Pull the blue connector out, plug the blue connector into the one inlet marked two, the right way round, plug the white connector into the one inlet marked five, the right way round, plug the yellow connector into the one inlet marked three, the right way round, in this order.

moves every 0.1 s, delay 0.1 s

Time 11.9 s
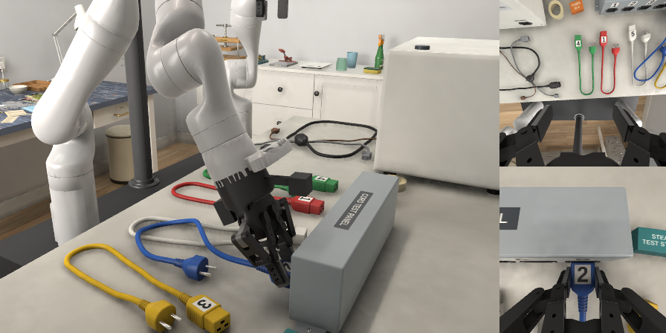C520 R515590391544587477454500411033e466471469 L514510504500600500448500415085e502464574

R483502509501500502500
R481501510500500501500
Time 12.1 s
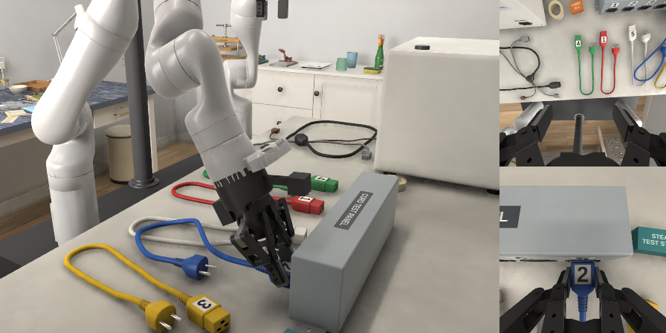C520 R515590391545586477454500411033e466471469 L514510504500600500448500415085e502464574

R481500510
R488499507500500500500
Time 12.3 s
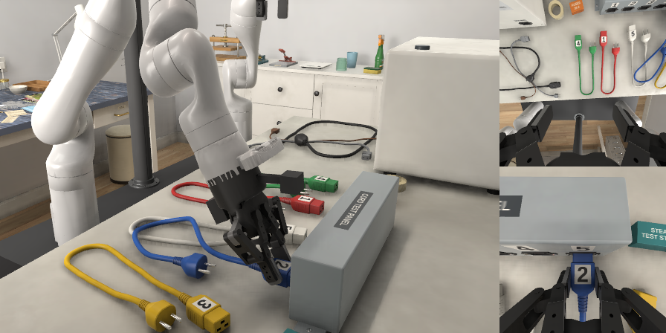C520 R511590393544587477454500411033e463469470 L513510504500600500448500415085e502464574

R494499504
hold
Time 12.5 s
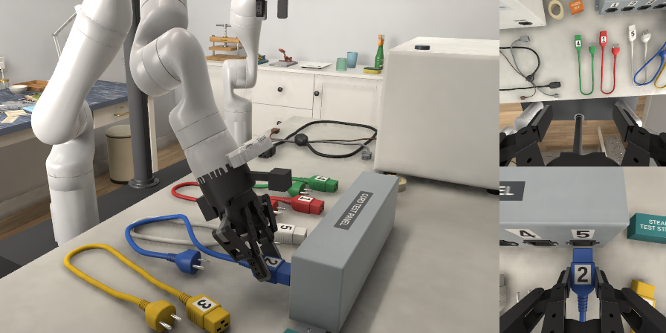C520 R508590395544587477454500411033e461467470 L513510504500600500448500415085e502464574

hold
hold
